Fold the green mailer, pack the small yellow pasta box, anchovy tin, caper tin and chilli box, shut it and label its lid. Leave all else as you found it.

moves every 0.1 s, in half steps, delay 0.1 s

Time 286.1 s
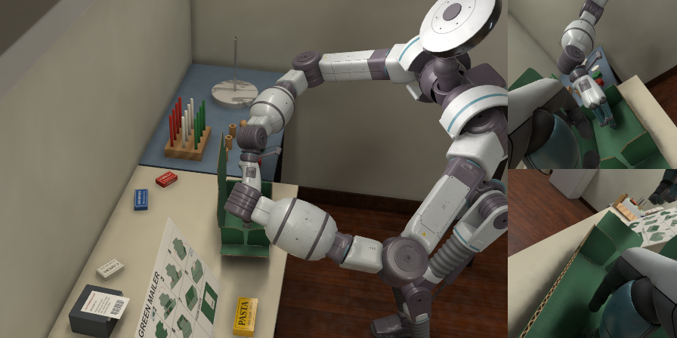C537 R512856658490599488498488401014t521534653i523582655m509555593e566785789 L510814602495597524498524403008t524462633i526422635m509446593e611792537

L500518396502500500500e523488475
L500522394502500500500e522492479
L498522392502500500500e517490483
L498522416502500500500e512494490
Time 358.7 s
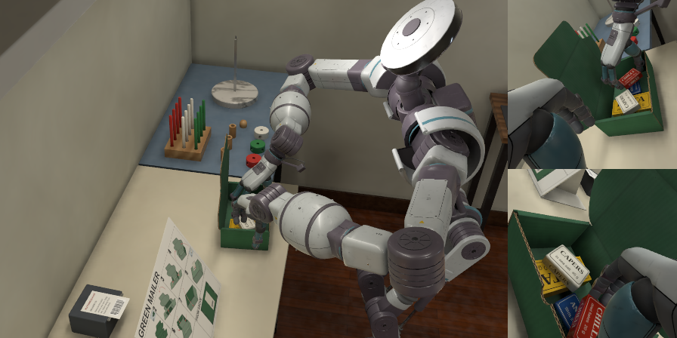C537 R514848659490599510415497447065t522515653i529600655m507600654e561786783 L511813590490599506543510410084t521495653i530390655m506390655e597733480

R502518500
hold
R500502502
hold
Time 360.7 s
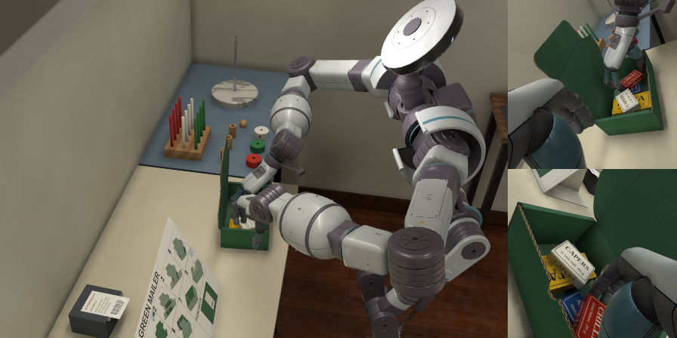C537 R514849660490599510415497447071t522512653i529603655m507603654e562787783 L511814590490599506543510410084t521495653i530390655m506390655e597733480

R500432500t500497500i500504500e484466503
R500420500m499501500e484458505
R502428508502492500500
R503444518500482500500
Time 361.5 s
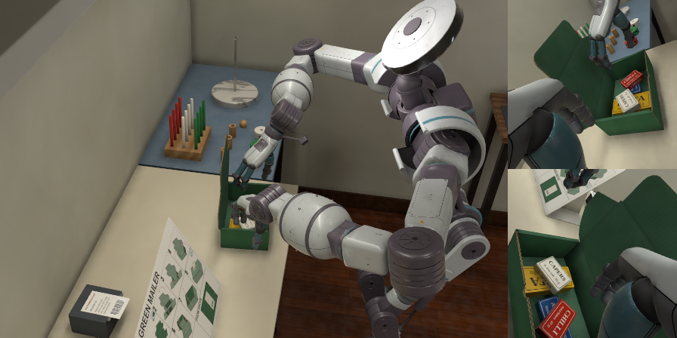C537 R516827670488599509427497432078t522509653i529607655m506607654e570770795 L511814590490599506543510410084t521495653i530390655m506390655e597733480

R506476594500492500500e593442568
R506480602500494498500
R508488608498496498500
R508490606
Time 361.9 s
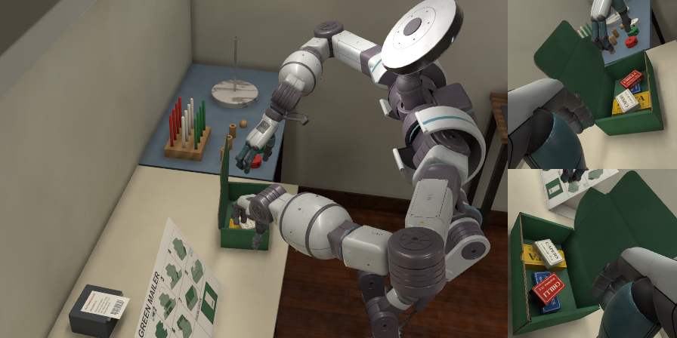C537 R517823691488599508430497428078t522509653i529607655m506607654e592758809 L511814590490599507543510410084t521495653i530390655m506390655e597733480

R505496568
R501498524
Rt500501500
hold
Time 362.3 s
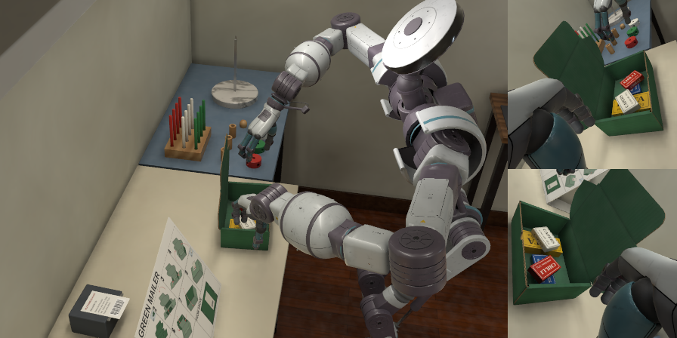C537 R518822699488599507430497428078t522509653i529607655m506607654e601755812 L511814590490599506543510410084t521495653i530390655m506390655e597733480

hold
R500500502
B496501498
B484503494
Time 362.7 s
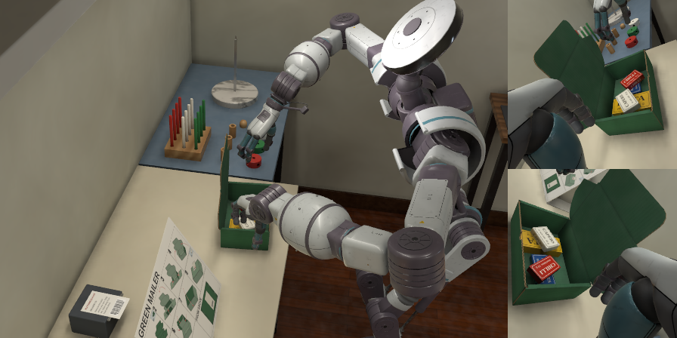C537 R518822700488599508430497428077t522509653i529607655m506607654e601755812 L511814590490599506543510410084t521495653i530390655m506390655e597733480

B469506487
B455508482
B448510478
B447510478
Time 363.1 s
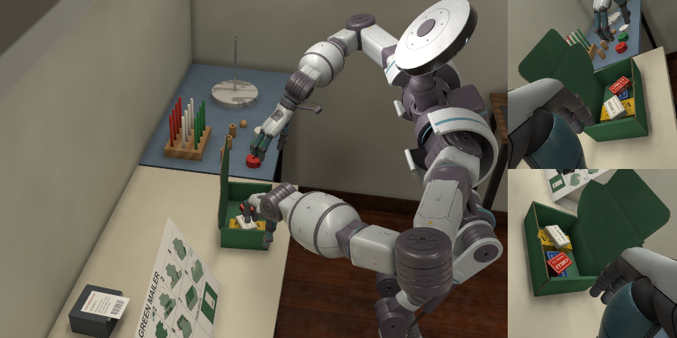C537 R537822703489599508427497432077t522509653i529607655m506607654e626755812 L526814594491599507538510408084t521495653i530390655m506390655e606733480

B453509481
B465507486
B482504492
hold
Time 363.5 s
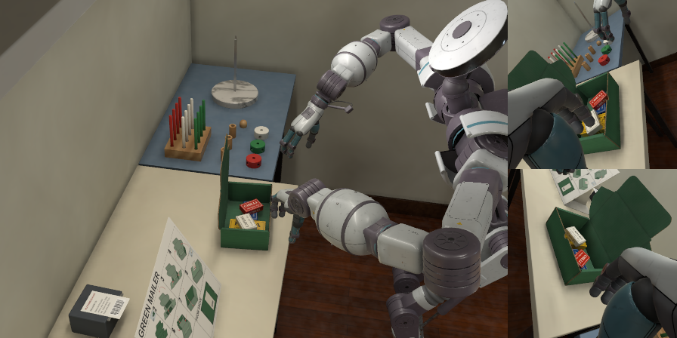C537 R557821706488599509424496435077t522509653i529607655m506607654e649755810 L540813597490599507534510407084t521495653i530390655m506390655e615733480

hold
hold
hold
hold
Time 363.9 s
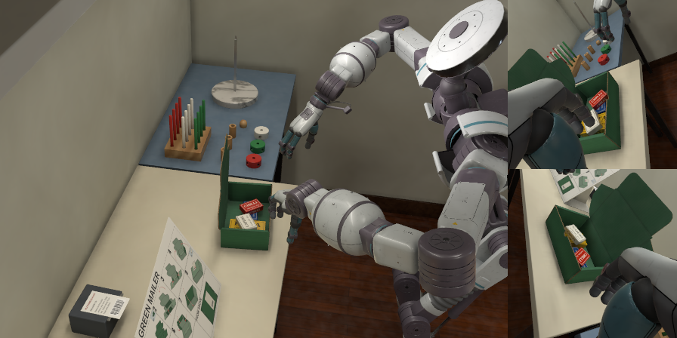C537 R555822706489599509424497435077t522509653i529607655m506607654e648755810 L538814598491599507534510407084t521495653i530390655m506390655e614733480

hold
hold
hold
hold
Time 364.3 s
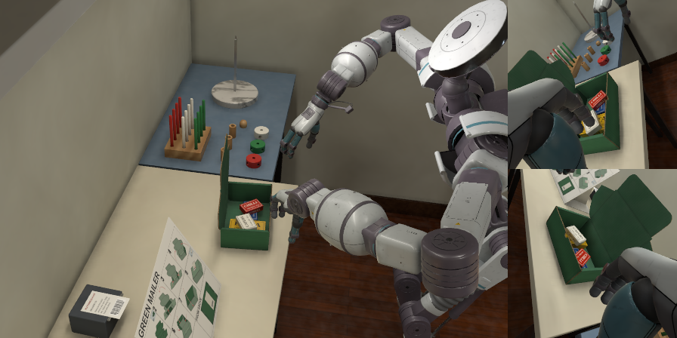C537 R555822706489599509424497435077t522509653i529607655m506607654e649755810 L539814598491599507534510407084t521495653i530390655m506390655e614733480

hold
R486496499500488508500t500502500i500499500m500498500 L476470505514494497500t501498500i500501500m500502500
R470492496499474516500t500506500i500495500m500494500 L451444513528488492500t501494500i500505500m500506500
R462492496499468520500t500509500i500492500m500491500 L437438516536484490500t500491500i500508500m500509500
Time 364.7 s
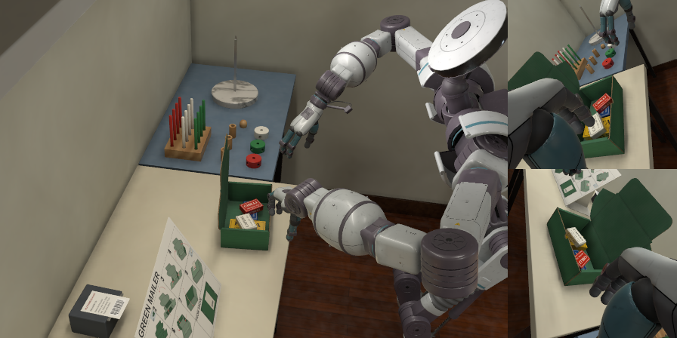C537 R552821705483598507430493429073t522511653i529606655m506604654e649755810 L534808599492598516538518409080t521493653i530391655m506392655e614734480

R462494496499468520500t500511500i500490500m500490500 L437446516536484492500t500489500i500510500m500510500
R462494496499468520500t500511500i501489500m500489500 L437454516536484494500t500489500i500511500m500511500
R464494498499468520500t500510500i501489500m500489500 L439462517536486494500t500490500i500511500m500505500e486520505
R466494498499468520500t499509500i500489500m500489500 L441476517536486494500t500498500i500505500m500505500
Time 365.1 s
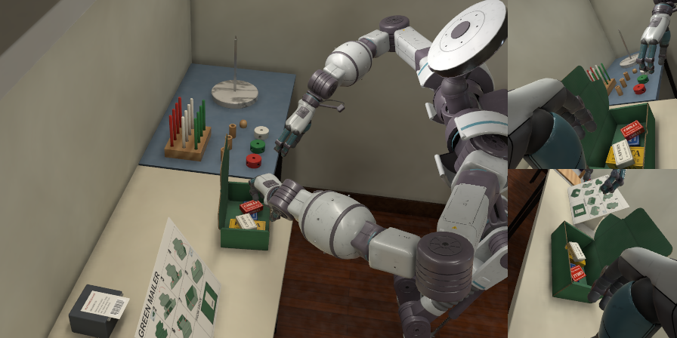C537 R544820704468595501451484414047t522524653i530592655m506591654e648755810 L521797604495592540549537421055t521480653i530405655m506404655e611738481

R464494498499468520500t499508500i500494500m500495500 L439486517536486494500t500498500i500504500m500504500
R464494498499466520500t500503500i500495500m500496500 L439500517534486496500t500502500i500501500m500501500
R464494498499466520500t500503500 L441504517534486496500t500497499i500504499m500501499
R466494498499468520500t500502499i500496499 L445508517534486496500t500499500i500501500m500501500
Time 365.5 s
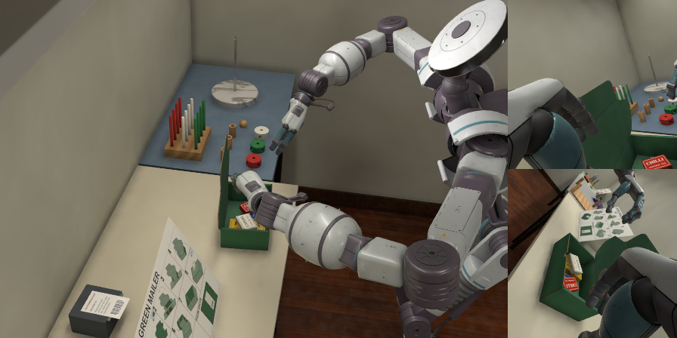C537 R536818703455589491476478405033t521531653i530585655m506584654e645756810 L508795608494580560558552437051t521479653i530408655m506407655e607749483

R470496500499470520500t500501500i500499500 L449512515534486496500m500501500e485574515
R474494499499472518500t500501500 L455514515530486498500t500496500i500502500m500502500e489576517
R478496499499476514500 L461514514524488499500t500498500i500499500m500501500e493584518
R478496499501478512500 L465514514522490499500e497592522
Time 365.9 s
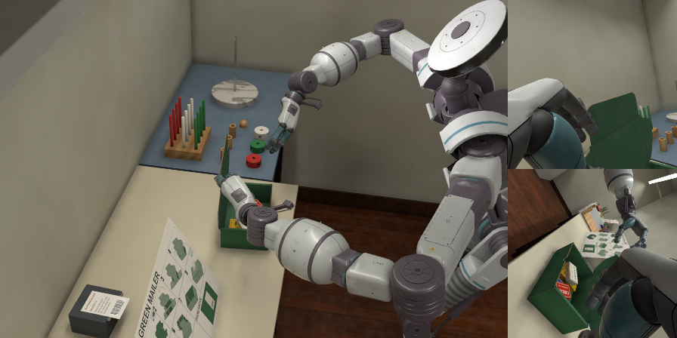C537 R530817703447583480498476403031t521532653i530584655m506583654e642759808 L498796612490566575564562454046t522475653i530410654m506408654e604764487

R478500497501480512500 L465520514524490499500e499602526
R476496497499478514500e482512493 L463522514524488499500e504608532
R476498499499478514500 L463528514524488499500e504612540
R474494499501476516500 L469520512520490499500e506592538
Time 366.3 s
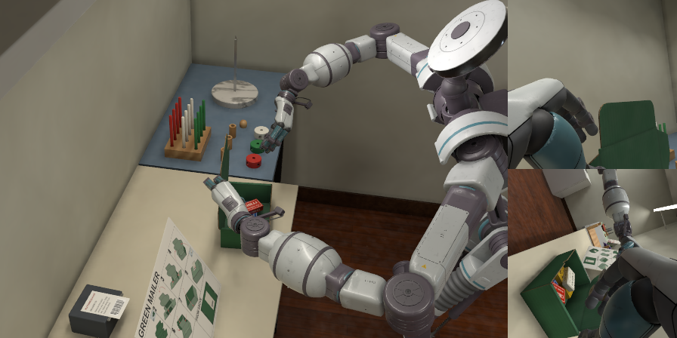C537 R525816702443577471516476404031t521532653i530584655m506583654e638762807 L490799614485553584568567470047t522475653i530408655m506409654e604785493

R470498500501470518500 L484516505512496499500e505554522
R466494500499468520500
R464496498499466520500
R462496498501466520500
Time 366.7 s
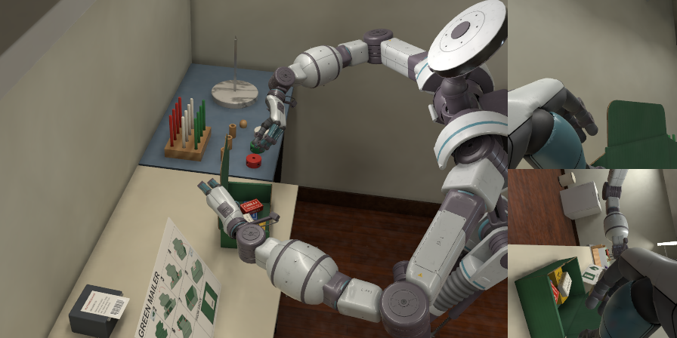C537 R518815701441569458540480411031t521532653i530584655m506583654e631768803 L488801615484548586569568475047t522475653i530408655m506409654e604791496

R460496498501468520500
R460496498499468520500
R460494498499468520500e446520469
R460494498501468520500e444514467
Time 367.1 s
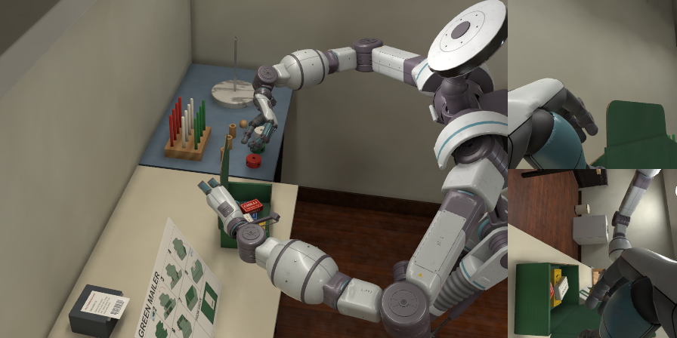C537 R510814700444560443563487424031t521532653i530584655m506583654e620774797 L488801615484549586569568475047t522475653i530408655m506409654e604791496

R458494496501468520500e442512465
R458496496501470520500
R456494496501470520500
R464492498501476516500
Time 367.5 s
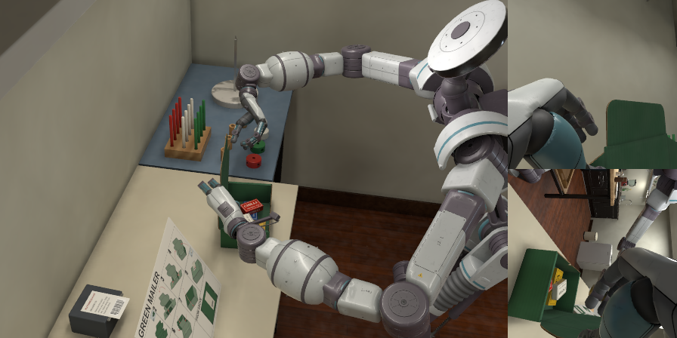C537 R501812699451552430581497441031t521532653i530584655m506583654e608777789 L488801615484549586569568475047t522475653i530408655m506409654e604791496

R480496497500488508500
hold
R502500500
hold
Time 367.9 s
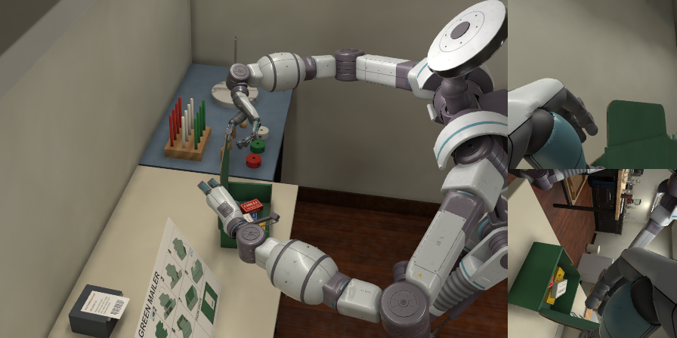C537 R499812699453550428584500446031t521532653i530584655m506583654e604778786 L488801615484548586568568475047t522475653i530408655m506409654e604791496

hold
R487518483t500501500i500498500m500499500e489522483 L493498516
R476532469t500503500i500497500e478536467 L488494535e481514521
R474534465t500506499i500495499m500498500 L491496549e480524529
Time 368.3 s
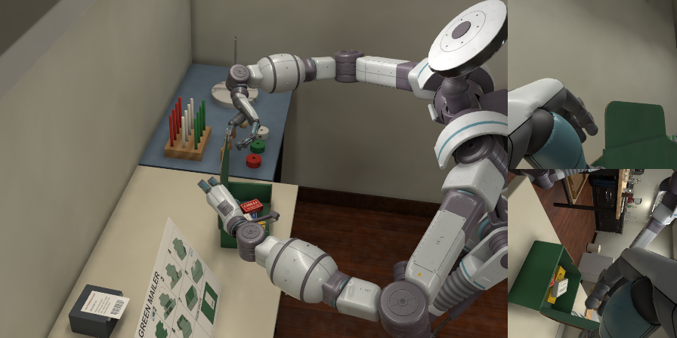C537 R497815696453551428584500446028t521533653i530582655m506583654e602781783 L487800619484548586568568474047t522475653i530408655m506409654e602792498

R479522475t500501500i500499500m501500500 L495500552e482528529
R489510485t500499500i500501500m500499500 L501500550e483524525
L504498540e487520521
L501496520
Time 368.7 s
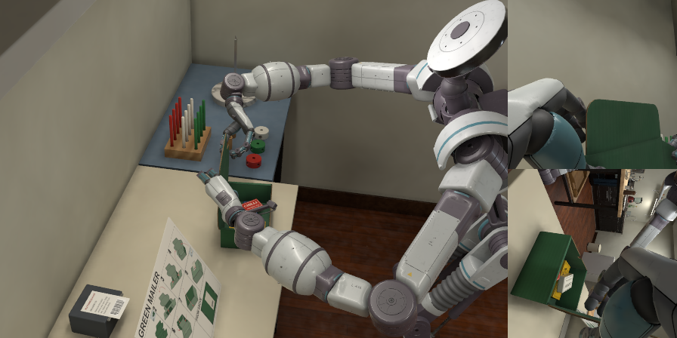C537 R494818692453551428584500445026t521535653i530581655m506582654e599784780 L486800628484549586569568474047t522476653i530408655m506409654e599797503

hold
hold
hold
Rt500501500i500498500m500499500 L500500500
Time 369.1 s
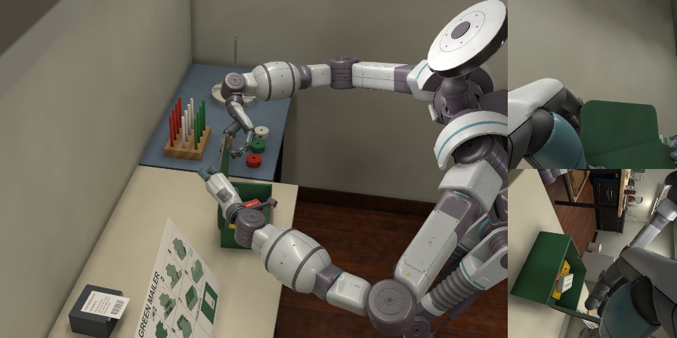C537 R494818692453551428584500445027t521534653i530581655m506581654e599783780 L486800629484548586569568475047t522476653i530408655m506409654e599798504

Rt500504500i500495500m500495500
Ri500495500
Rt500504500i500494500m500495500
Rt500504500i500494500m500495500
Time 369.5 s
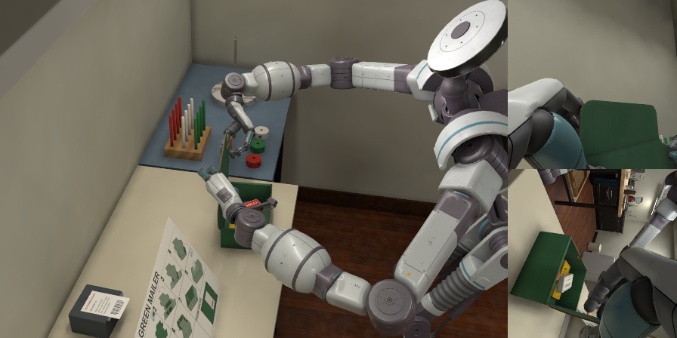C537 R494818692453551428584500445018t521538653i530576655m506577654e599783780 L486800629484548586569568475047t522476653i530408655m506409654e599798504

Rt500504500i500494500m500495500
Rt500504500i500494500m500501500
Rt500504500i500494500m500502500
Rt500504500i500494500
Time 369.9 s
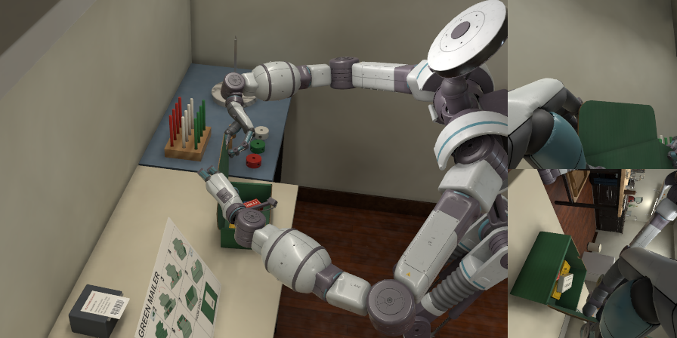C537 R494818692453551428584500445009t522543653i530569655m506575655e599783780 L486800629484548586569568475047t522476653i530408655m506409654e599798504

Rt500504500
Rt500503499i500496498m500498499
Rt501510497i499492497m500496499
Rt502516494i499489495m500494498
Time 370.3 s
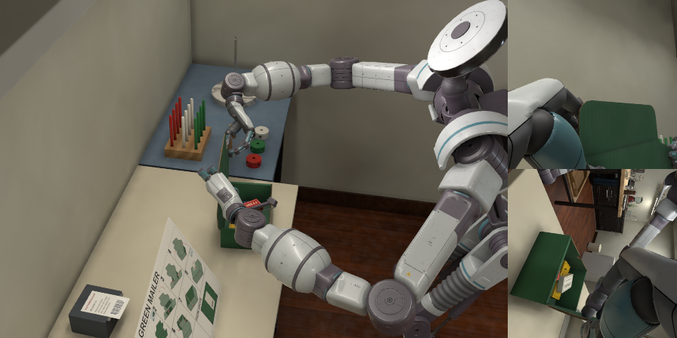C537 R494818692453551428584500445006t522545653i530567655m506574654e599783780 L486800629484548586569568475047t522476653i530408655m506409654e599798504

Rt501516494i499488495
Ri499486494m500495498
hold
hold
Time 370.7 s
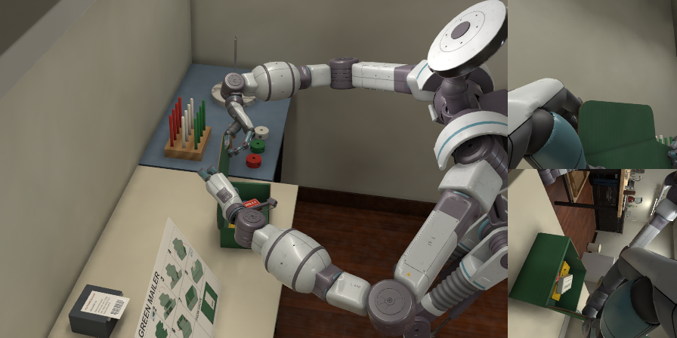C537 R494818692453551428584500445002t521547652i529566655m505572654e599783780 L486800629484548586569568475047t522476653i530408655m506409654e599798504

Rt502514496i500487495
L502500502498504508500t500497500i500504500m500504500
L508500504495512520500t500494500i500507500m500507500e512554529
L512502503494518530500t500490500i500510500m500510500e517580547
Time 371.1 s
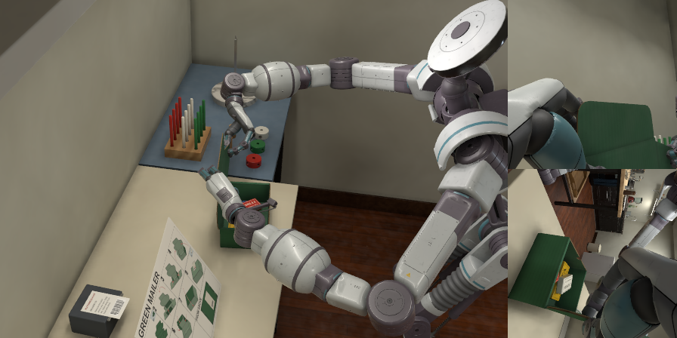C537 R494818692453551428584500446001t521547652i529566655m505572654e599783780 L487800630483549586563572471041t522473653i530412655m506412655e599802506

L514504503494520532500t500489500i500499500m500511500e513572549
L514504503494520532500t500498500m500505500e504552542
L514502503494520534500i500502500m500500499e496536536
L512504503494520534500t500494498i500510499m500500499e492528533
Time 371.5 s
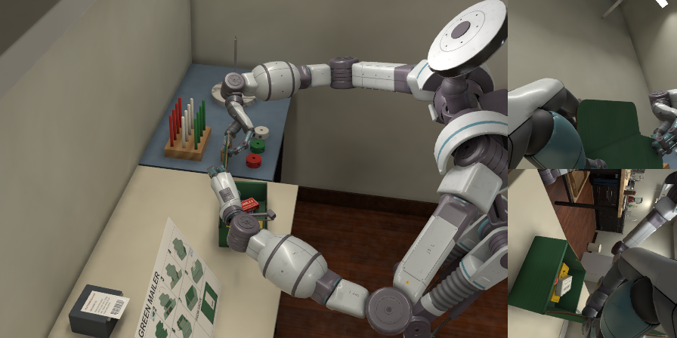C537 R494818692453551428584500446001t521547652i529565654m505572654e599783780 L490800630484549586539583460031t523467653i529412655m506421654e601814515

L512504503494520534500t500485496i500515497m500503498e488518531
L512506503494520534500t500480494i500516496m500506498e486514529
L510506501494522534500t499480495i500516496e483508527
L510508501492522534500i501516496
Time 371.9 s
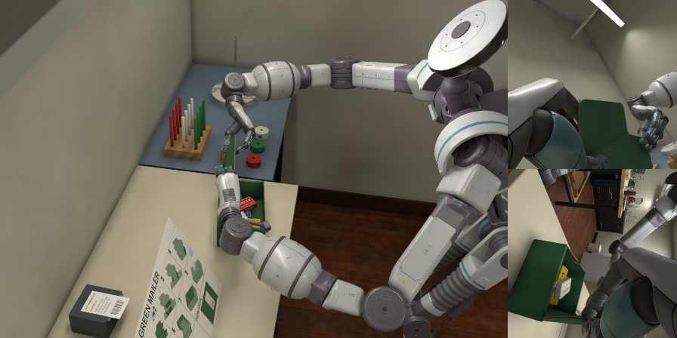C537 R494818692453551428584500446002t521546653i529563654m505573654e599783780 L493801629483548586512588453020t528460652i528415655m506425652e599818521

Ri500491497m501494498 L510508501492522536500i501517496m500502500
L510510501492522536500t495487496m500502500
L508508502492522534500i501518496
L508506502490522535500
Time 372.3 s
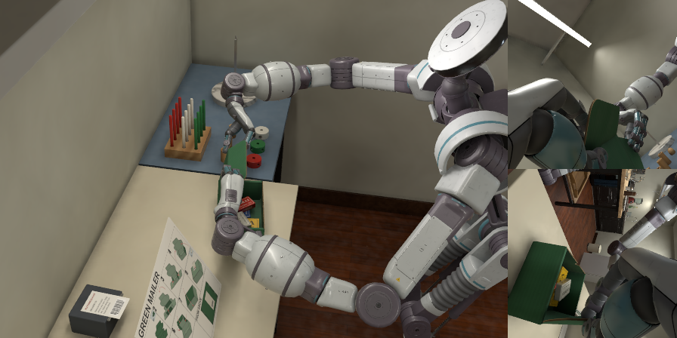C537 R494818692453550428584500446002t521546653i530563654m506574654e599783780 L495802629483547586484585450009t529452650i528416655m506427652e595819526

L508506500490524537500e469480514
L508506500490524537500t494496499i501515496e467476512
L508506500490524535500
L508504500490524535500t495499500i501510497m500499501
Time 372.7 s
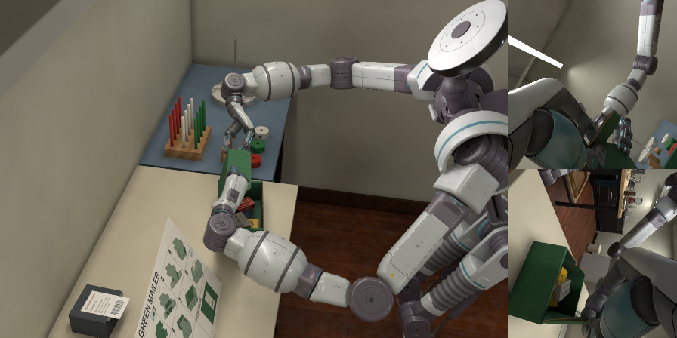C537 R494818692453550427584500446002t521546653i530563654m506574654e599783780 L496803629482547586456575450005t528450650i528421654m506427652e590816529

L508504500488524537500t496500500i501507498
L508504498488522537500t496501500i501505499m500498501
L508504498490522535500t496501500i501503499
L508506498490522535500t497500500
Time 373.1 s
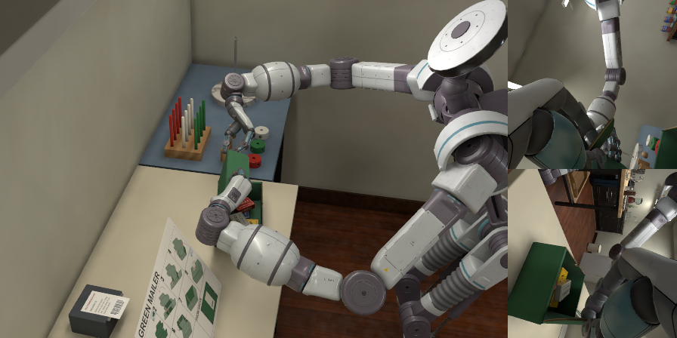C537 R494818692453550428584500446002t521546653i530563654m506574654e599783780 L498804629483547587432558455011t526455651i529422654m506426653e586813532

L506504498490522535500i501502499m500499500e474472503
L504502498491516527500t498493498i501506499m500502500
Rt503516494i499493496 L502500498493508514500t499491498i501507499m500503500
Lt499490497i501508499
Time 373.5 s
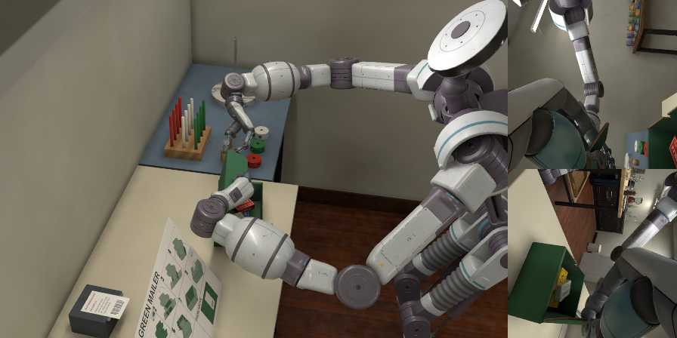C537 R494818692453550428584500446002t521546653i530563654m506573654e599783780 L499805629483548586419543461011t526455651i529421654m506427653e583810532

Lt499493498
Lt499496499i500507499
Lt499498500i500505499
L504498504500498496500t499499499i500502499
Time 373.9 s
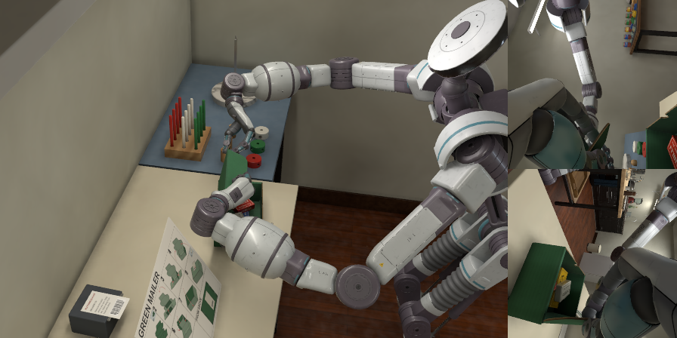C537 R494818692453550427584500446002t521547652i529564654m506574654e599783780 L499805629484548586418542461010t527456652i529422655m506428653e582810532

L508496506501492486500t500499499i500499500
L508494508503488480500m500499500
L508494508503486478500t500499500i500498500
L506494508505486474500m500498500
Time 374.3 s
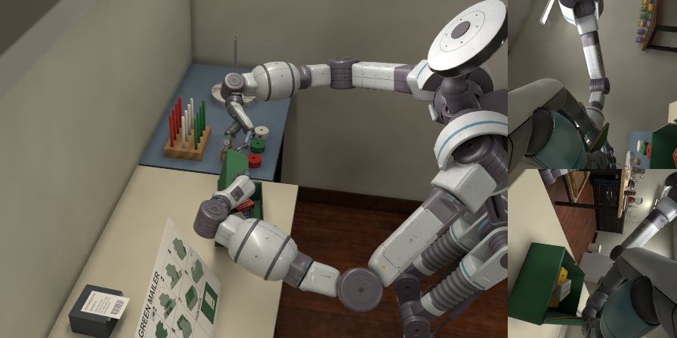C537 R494818692453550428584500446001t521547652i529564654m506573654e599783780 L500803630484548586428554456013t527457651i529420655m506428653e585812531

L505492510504484472500t500500499i500498500m500498500
L501492510505484474500t500504500i500495500m500494500e519512487
L500492508505486478500t497512501i501491500m500488501e517508485
L504494492503490486500t495519501i501488499m500485501
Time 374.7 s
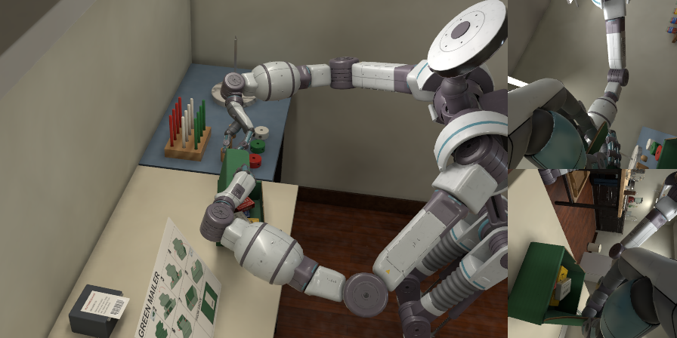C537 R494818692453550428584500445001t521547652i529564654m506572654e599783780 L501801631484549586444568451024t526462652i529415655m506421653e589814528

L504496468502494494500t494522501i501485499m500485501
L503496440t497515500i501484499m500487500
L501500418t499508500i501486499m500490500e522488465
L501500414500502504500t500502501i501492500e518482465
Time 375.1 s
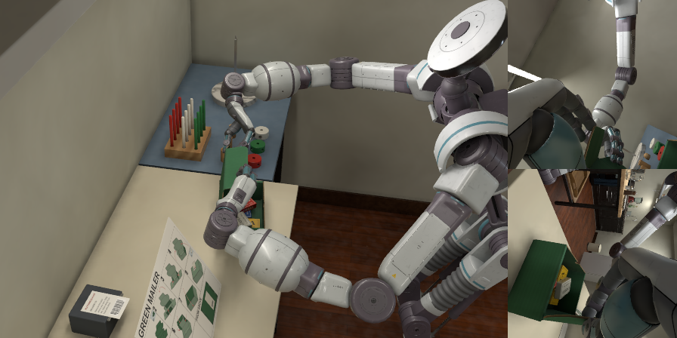C537 R494818692453551428584500445001t521547652i529564654m506572654e599783780 L502801620483549586448569451063t521483653i530395653m506403654e593814522

L500502420498506508500e508482471
L500506432497512516500i499506501e499482482
L498506436493516526500i499508501
L497502450495514524500i499507501
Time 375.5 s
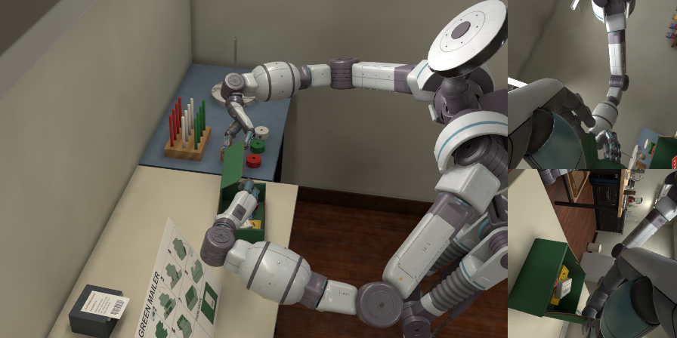C537 R494818692453551428584500445001t521547652i529565654m506571654e599783780 L502801605483548586436561453064t521484654i530397654m506401654e594810518

L499504476497508512500i500504500
L500502496
hold
hold
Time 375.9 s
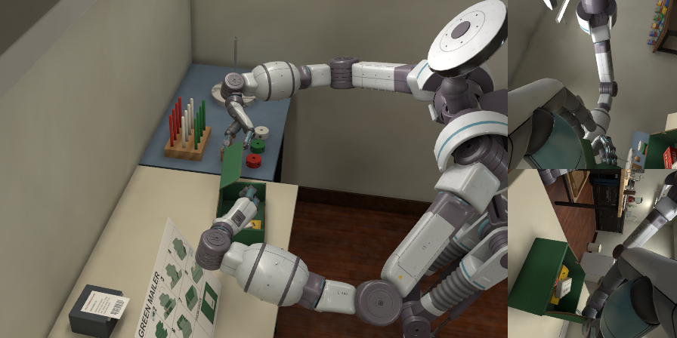C537 R494818692453551428584500445001t521547652i529565654m506571653e599783780 L502802602484548586432557455062t521484654i530401654m506401654e593809518

hold
L496502496495502516500i500502500m500501500
L490504493490504531500t500496499i500505500m500505500
L488504493486504537500t500492499i500508500m500508500
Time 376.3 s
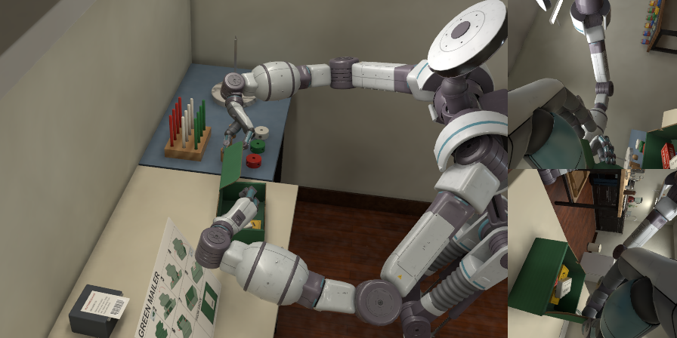C537 R494818692453551428584500445001t521547652i529565654m506571653e599783780 L500802601479549585425548454059t521483654i530403654m506402654e592808517

L488508495486502535500t500490499i500510500m500510500e497482488
L486508495486502535500t500489500i500511500m500511500
L486508495488502533500t500490500i500510500m500511500
L486512497488504533500t500491500i500504500m500504500
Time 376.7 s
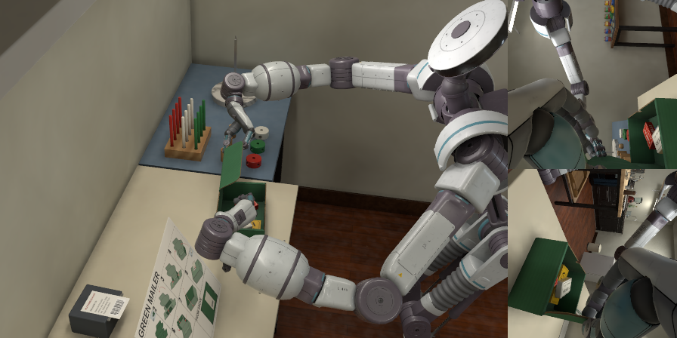C537 R494818692453551428584500445001t521547652i529565654m506571653e599783780 L497804600468550580415523452034t521470653i530416654m506416654e592805516

L482516497488504531500t500498500i500503500m500504500
L476520499489502525500t500498500i500502500
L474524501493500518500t500501500i500501500m500501500
L477524511t501493499i500505499m500502500
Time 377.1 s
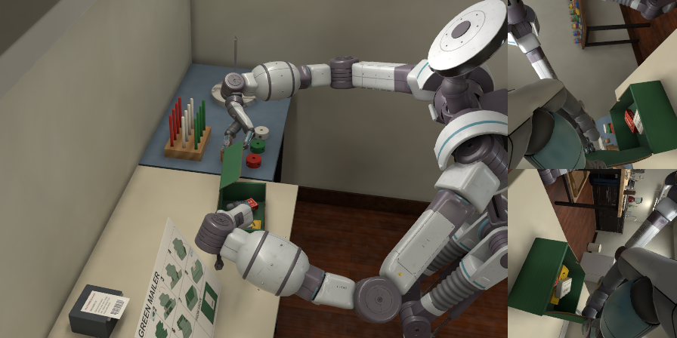C537 R494818692453551428584500445001t521547652i529565654m506571653e599783780 L492808600460549577412503452027t521467653i530419654m506419654e591805517

L479522521498500502500t500499500i500501500m500500501
L480524533t500497500i500502500m500501500
L482524541t500492498i500505499m500503499e481506523
L490516529t500501501i500499501m500500499e491502513
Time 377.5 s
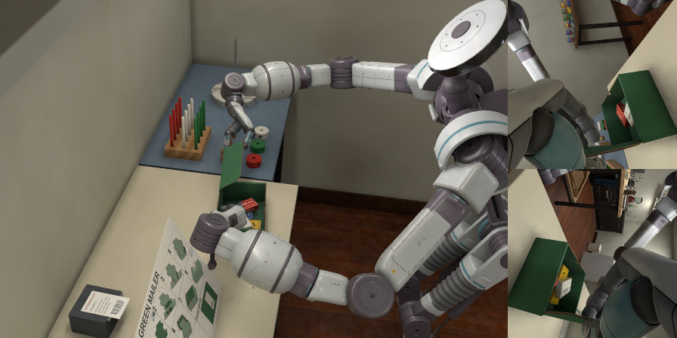C537 R494818692453551428584500445001t521547652i529565654m506571653e599783780 L487813606459549577412502453020t522462652i530422654m506420654e587806522

Li500497501m500499500
Li500496501
hold
L500500500
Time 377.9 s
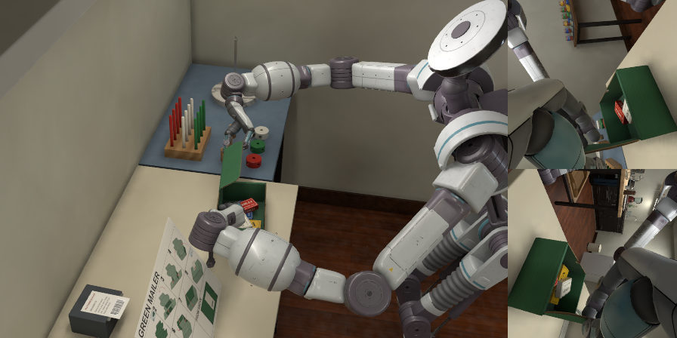C537 R494818692453551428584500445001t521547652i529565654m506571653e599783780 L487814607459549577412502452024t522465654i530420655m506420654e587806522

hold
Lt500495500i500504500m500503501
Lt500493500i500506500m500504501
Lt500493500i500506500m500505500
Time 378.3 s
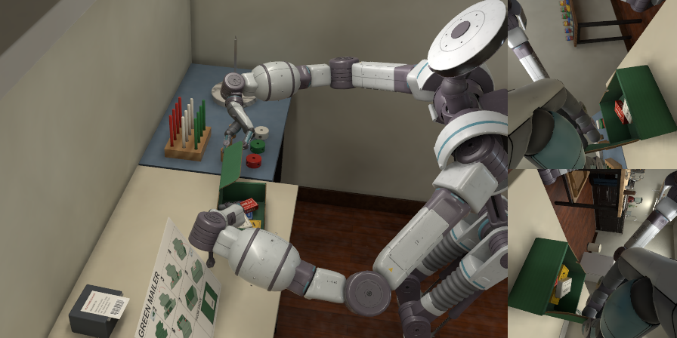C537 R494818692453551428584500445001t521547652i529565654m506571653e599783780 L487814607459549577412502452018t522461654i530423655m506422655e587806522

Lt500494499i500506499m500501499
Lt500494499i500506499
Li500505500
Rt504515495i500492498m499496498 Li500504500
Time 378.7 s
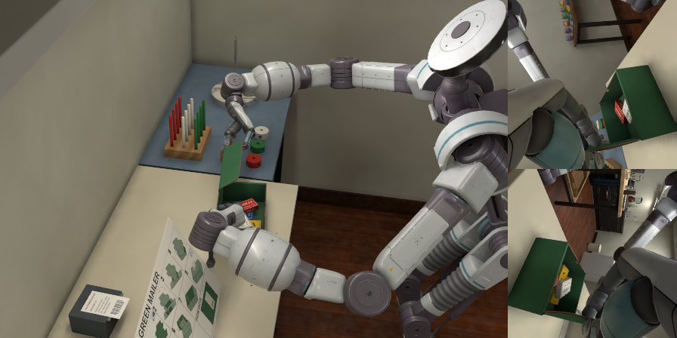C537 R494818692453551428584500445001t521547652i529565654m506571653e599783780 L487814607459549577412502452008t522454653i530430654m506422654e587806522

Lt499502500i500504500
Lt500498499i500502499
Lt501491497i500505498m500503499
Lt502484495i500508496m500505498
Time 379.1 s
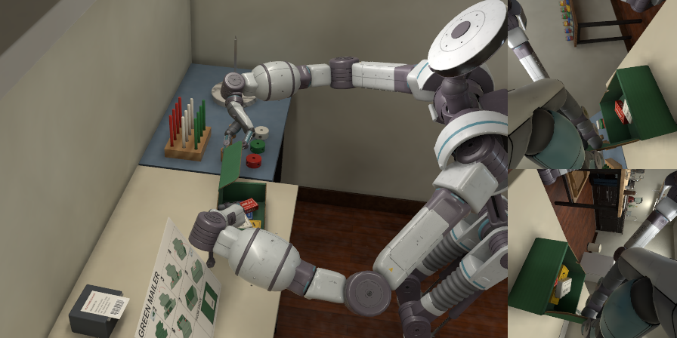C537 R494818692453551428584500445001t522546653i530564654m505571653e599783780 L487814607459549577412502452006t522454653i530432654m506423654e587806522

Lt501484495i499510496m500505498
Li499510496m500505498
Lt501488496
Li500511496
